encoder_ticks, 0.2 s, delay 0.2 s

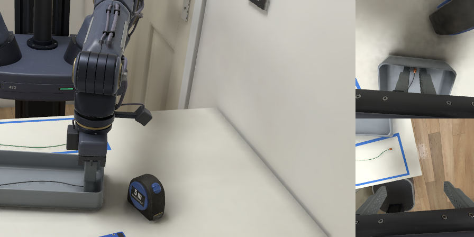R joints 5 19 5 87 -22 76 6, 471 -290 165, 0 0 -100, 0 -100 0, 110. L joints -17 74 -15 29 -5 82 97, 674 73 18, 0 0 -100, 99 -10 0, 18. Torso joints 416. Camera 1480 -38 616, -84 27 -48, 23 96 14
2101,2259,2104,3033,1795,2913,2113,110,1853,2893,1872,2376,1992,2980,3154,18,416

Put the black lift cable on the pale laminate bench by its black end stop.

2101,2260,2104,3033,1795,2913,2113,110,1853,2893,1872,2376,1992,2980,3154,0,416
